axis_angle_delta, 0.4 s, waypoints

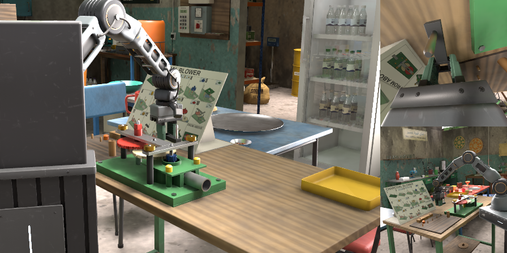R 400 -375 72, 0 0 -100, -37 93 0, 27. Base. Camera -1087 -109 474, 95 -22 -24, -22 -97 1

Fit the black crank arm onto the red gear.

position: -10.2 7.9 9.9; rotation: 0.00 0.05 1.00 6.2; gripper: 0.0
base: 0.0 0.0 0.0
